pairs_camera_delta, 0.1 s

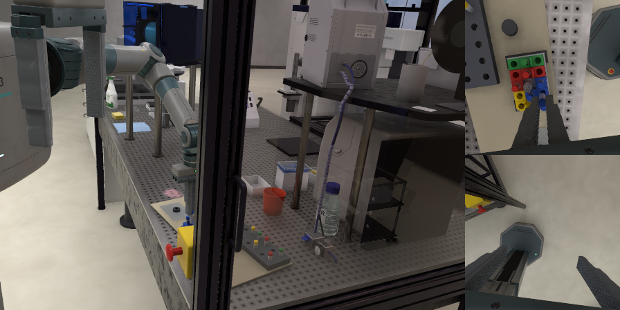R -207 -44 521, -7 94 34, -14 33 -93, 128. L -135 184 1342, -7 94 34, -82 14 -55, 12. Base. Camera 1597, 7 -94 -34

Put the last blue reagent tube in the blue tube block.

R: position x=+0 y=+0 z=+0 | L: position x=-1 y=+9 z=+3 grip=-12 | base forward=+0 left=+0 turn_left=+0.0
